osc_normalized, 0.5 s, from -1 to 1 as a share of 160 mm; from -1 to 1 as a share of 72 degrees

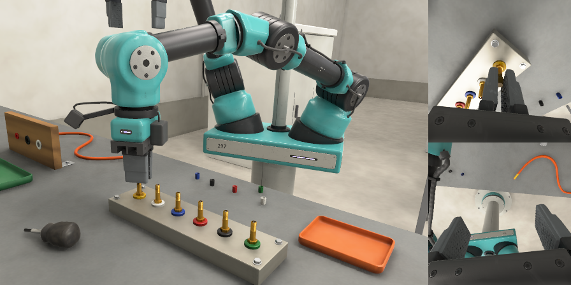R 607 -205 325, 0 0 -100, 0 -100 0, 94. L 790 -88 69, -1 -1 -100, -97 -23 1, 9. Camera 1256 224 288, -90 -34 -28, -36 93 3

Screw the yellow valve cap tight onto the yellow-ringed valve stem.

[0.000, 0.000, 0.000, 0.000, 0.000, 0.000, -1.00, -0.002, -0.001, 0.000, -0.009, -0.009, -0.787, 0.85]
